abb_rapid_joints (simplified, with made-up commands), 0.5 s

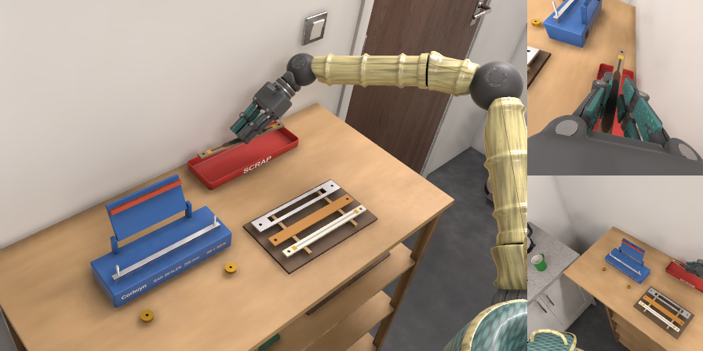R joints 139 44 26 82 3 -54 96, 871 -326 120, 28 74 -61, 94 -34 2, 19. Torso joints 461. Base. Camera 249 663 1054, 35 -64 -68, -83 -55 9
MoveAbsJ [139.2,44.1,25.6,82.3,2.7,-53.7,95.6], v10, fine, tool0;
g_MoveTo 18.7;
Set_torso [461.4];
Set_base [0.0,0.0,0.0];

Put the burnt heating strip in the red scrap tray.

MoveAbsJ [135.3,46.4,26.0,79.8,1.7,-54.7,92.2], v150, fine, tool0;
g_MoveTo 8.8;
Set_base [0.1,0.0,0.0];
